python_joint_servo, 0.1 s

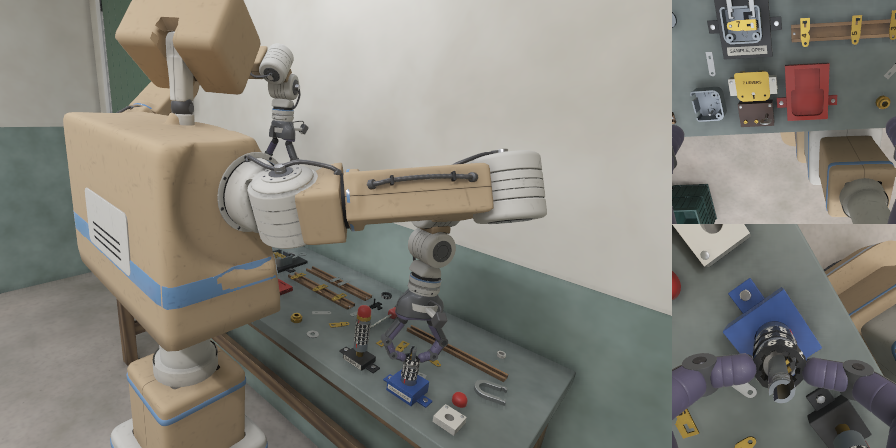R joints 108 50 -126 119 -71 5 11, 291 -352 71, -14 -5 -99, -81 58 8, 26, tips 0 -24 130, 0 18 130. L joints 136 17 -115 87 -84 43 -118, 400 204 327, 0 0 -100, 0 -100 0, 126, tips 0 75 146, 0 -74 147. Torso joints 550. Base. Camera -314 -689 569, 69 65 -32, 70 -71 7
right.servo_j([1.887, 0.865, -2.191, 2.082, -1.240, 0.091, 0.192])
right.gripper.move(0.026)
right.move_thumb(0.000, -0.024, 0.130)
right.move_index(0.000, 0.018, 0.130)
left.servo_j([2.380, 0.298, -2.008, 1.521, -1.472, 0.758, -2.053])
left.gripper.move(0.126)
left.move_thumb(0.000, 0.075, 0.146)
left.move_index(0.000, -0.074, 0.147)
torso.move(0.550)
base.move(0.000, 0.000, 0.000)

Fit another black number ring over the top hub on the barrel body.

right.servo_j([1.891, 0.899, -2.191, 2.162, -1.228, -0.010, 0.233])
right.gripper.move(0.011)
right.move_thumb(0.000, -0.021, 0.129)
right.move_index(0.000, 0.013, 0.128)
left.servo_j([2.381, 0.299, -2.007, 1.523, -1.472, 0.758, -2.052])
